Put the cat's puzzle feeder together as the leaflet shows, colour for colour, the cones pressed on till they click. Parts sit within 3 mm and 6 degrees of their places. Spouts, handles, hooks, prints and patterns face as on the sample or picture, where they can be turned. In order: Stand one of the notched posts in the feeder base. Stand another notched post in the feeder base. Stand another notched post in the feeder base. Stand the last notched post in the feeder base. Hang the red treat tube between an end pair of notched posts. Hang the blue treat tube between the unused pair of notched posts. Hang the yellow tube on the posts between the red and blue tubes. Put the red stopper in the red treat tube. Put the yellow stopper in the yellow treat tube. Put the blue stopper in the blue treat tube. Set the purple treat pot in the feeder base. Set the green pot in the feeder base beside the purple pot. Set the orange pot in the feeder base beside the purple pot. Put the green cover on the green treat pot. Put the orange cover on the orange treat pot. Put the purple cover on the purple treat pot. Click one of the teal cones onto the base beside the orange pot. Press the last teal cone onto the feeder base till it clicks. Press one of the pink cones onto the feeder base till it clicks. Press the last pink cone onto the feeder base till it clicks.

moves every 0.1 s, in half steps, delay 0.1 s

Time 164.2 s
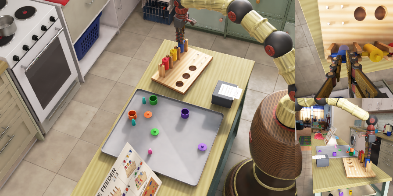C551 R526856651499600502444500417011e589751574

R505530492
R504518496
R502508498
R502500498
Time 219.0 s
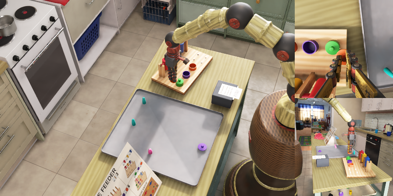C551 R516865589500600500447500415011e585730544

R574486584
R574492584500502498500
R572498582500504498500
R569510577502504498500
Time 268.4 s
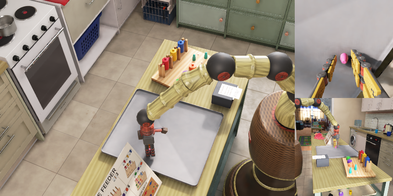C551 R479885480500600500511500401038e558747489

hold
hold
hold
hold
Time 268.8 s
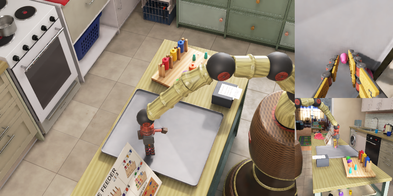C551 R479885480500600500511500401020e558747489

hold
hold
hold
hold
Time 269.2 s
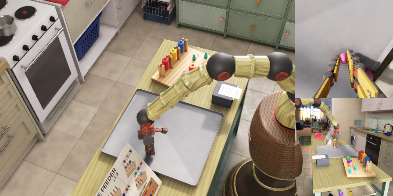C551 R479885480500600500511500401019e558747489

hold
hold
R519486514
R535474530
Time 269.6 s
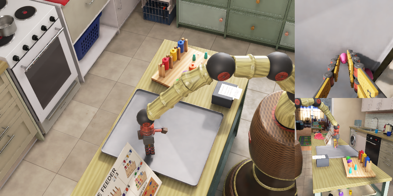C551 R479885480500600500511500401018e559746489

R557466552
R574470568
R585478577500498498500
R584480581
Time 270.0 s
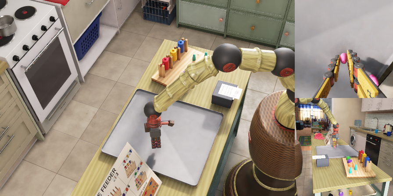C551 R491880491499600500511500401018e567735496

R580482584
R580484586
R578484588500498498500
R575486590
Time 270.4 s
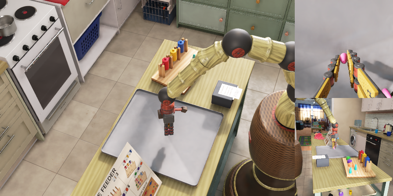C551 R507877508500600500512500401018e576727505

R573486594502498498500
R571488596
R567488597502498500500
R565488597
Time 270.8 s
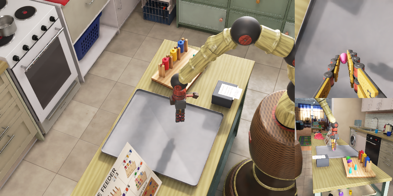C551 R521875527500600500513500401018e585722515

R562488601502498498500
R560490603502498498500
R556490604
R554492604
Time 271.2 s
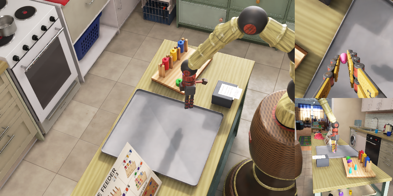C551 R533873548499600500515500401018e592720525

R552492606502498498500
R547492607
R543492609502498498500
R539494610
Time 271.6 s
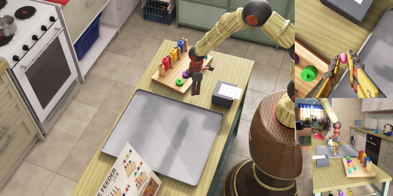C551 R543872569500600499515499401018e597720536

R537494610502498500500
R535494610502498500500
R531494612
R529496613502498498500
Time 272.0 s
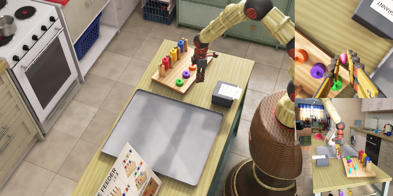C551 R550871592500600499517499401018e600723547

R525496615
R523498613
R519500610502498500500
R516502602
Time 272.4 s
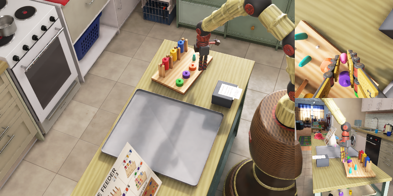C551 R555871615500600499518499402018e602730560

R510506579
R507508551
R504504522
hold
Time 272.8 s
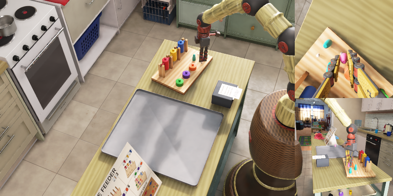C551 R556873630500600499518499402018e602735566

hold
hold
hold
hold
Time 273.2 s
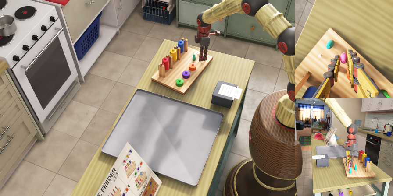C551 R556873630500600500518500402018e602735566

hold
R500496496
hold
hold
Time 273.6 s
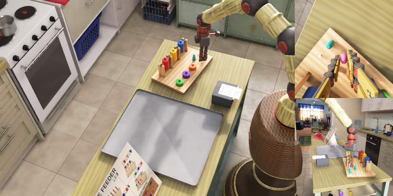C551 R556873630500600500518500402018e602735566

hold
R502508498
R502518498
R502520498
R500512498502498502500
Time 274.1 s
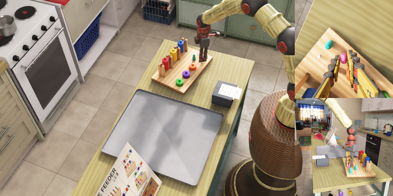C551 R556876630500600500518500402018e601737567

R500506498
R502506496
R502502498
hold
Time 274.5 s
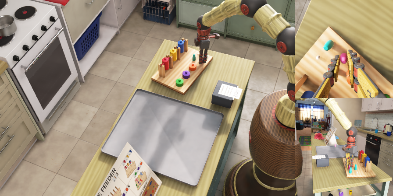C551 R556879630499600500519500402018e601738568

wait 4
R502494498
hold
hold
hold
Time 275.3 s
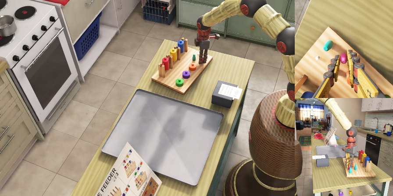C551 R556879630499600500519500402018e601738568

R504506496
R505516494
R507524493
R509526491
R509528489
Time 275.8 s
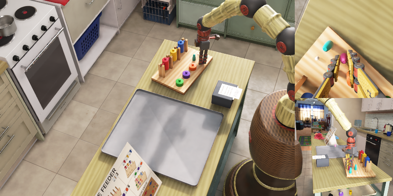C551 R556880630499600501519501402018e601739568

hold
hold
R507518493
R507508495
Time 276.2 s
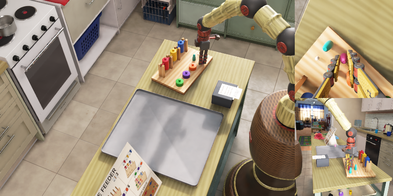C551 R556880630499600501519501402018e601739568

R504500496
R504492498
hold
R504490498
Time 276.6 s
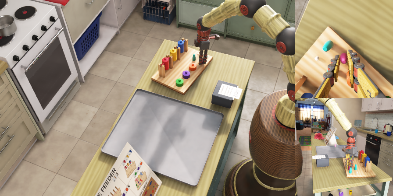C551 R556880630499600500519500402018e601739568

hold
hold
hold
R502488498
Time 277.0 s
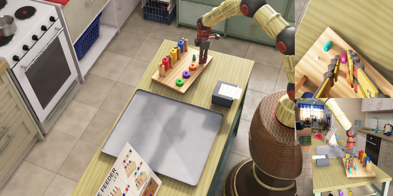C551 R556879630499600500519500402018e601738568

R502482498
R502476498
R502478498
R500484498
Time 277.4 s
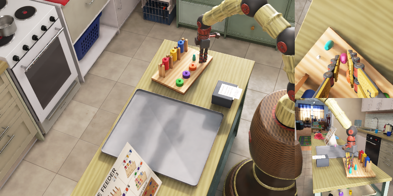C551 R556876630499600500519501402018e602736567

hold
hold
hold
R502502498500502500500
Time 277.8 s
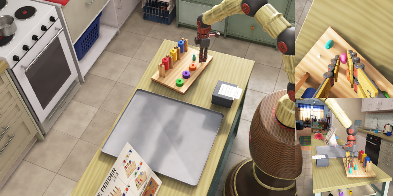C551 R556875630500600500519500402018e602736567

R502506496
R502508496
R502506498
R502506498
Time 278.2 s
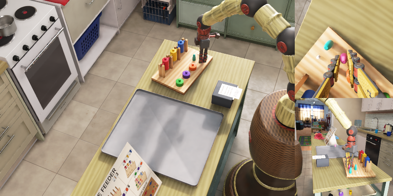C551 R556877630500600500518500402018e601737567

R502506498
hold
hold
hold
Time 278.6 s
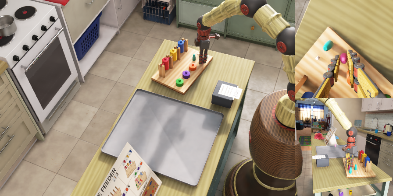C551 R556879630500600500518500402018e601738568

R502504498
R504512496
R505518494
R507522493
R509528491
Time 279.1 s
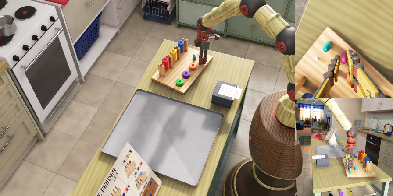C551 R556880630499600501518501402018e601739568

R509536489
R509538487
hold
hold
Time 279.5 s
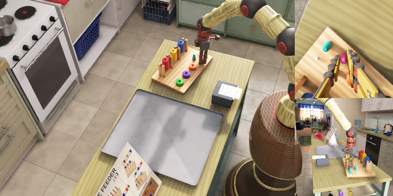C551 R556880630499600501518501402018e600739568

R509524491
R507512493
R504502496
R504494498
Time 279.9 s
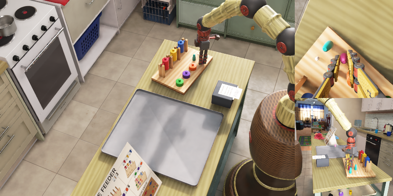C551 R556880630500600501518501402018e601739568

R504492498
hold
hold
R502488498
R502486498
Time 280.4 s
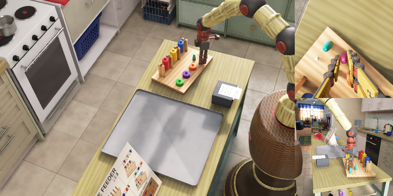C551 R556880630499600501518501402018e601738568

hold
hold
hold
R502486498
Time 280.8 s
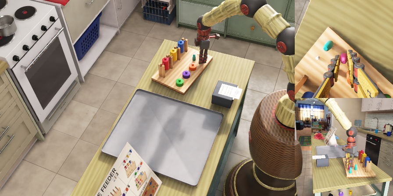C551 R556879630500600500518500402018e601738568

R502476498
R502478498
hold
hold
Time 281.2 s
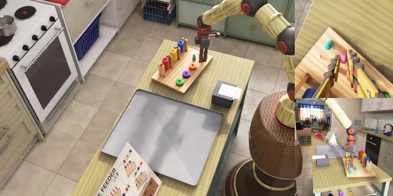C551 R556876630500600500518500402018e602736567

hold
hold
hold
R502500496
R502506496
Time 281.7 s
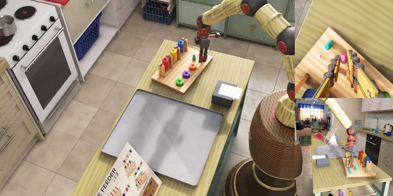C551 R556876630500600500518500402018e602736567

R502510496
R502510498
hold
hold
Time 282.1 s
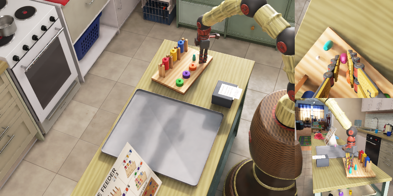C551 R556878630500600500518500402018e601738567

hold
R502502498
R502506496
R502508496
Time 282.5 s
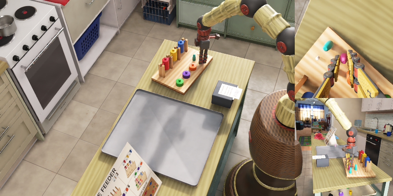C551 R556879630500600500518500402018e601738568

R505508494
hold
hold
R504500496
R502494496
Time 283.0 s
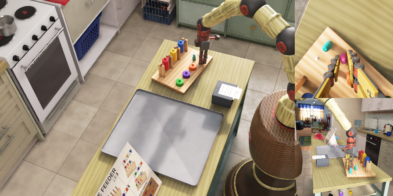C551 R556880630499600501518501402018e601739568

hold
hold
hold
hold
R502494498498500500520
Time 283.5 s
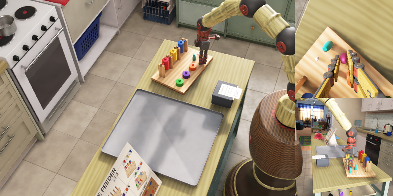C551 R556880630500600501518501402018e601738568

R502496498
hold
hold
hold
